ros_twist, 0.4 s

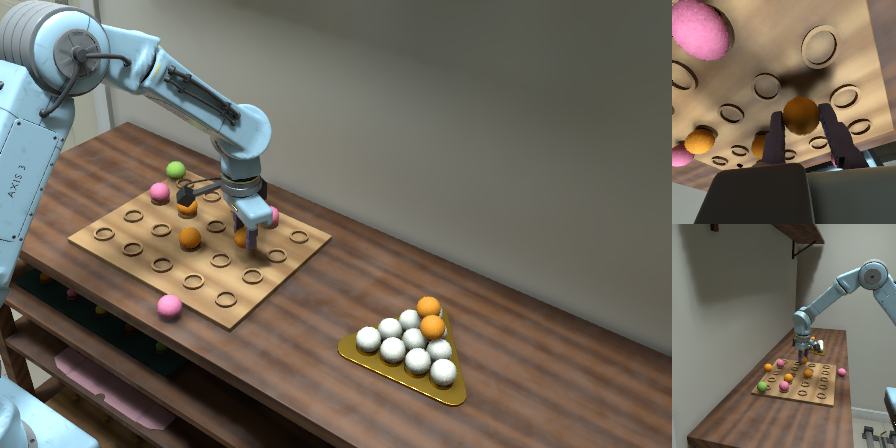R 571 -48 60, 1 1 -100, -43 -90 -1, 35. Base. Camera -147 -617 758, 71 38 -59, 52 -85 8

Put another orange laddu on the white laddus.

twist: {linear: {x: 0.000, y: -0.157, z: 0.076}, angular: {x: 0.00, y: 0.00, z: -0.28}}
gripper: {position: 0.031}
cmd_vel: {linear: {x: 0.000, y: 0.000}, angular: {z: 0.000}}
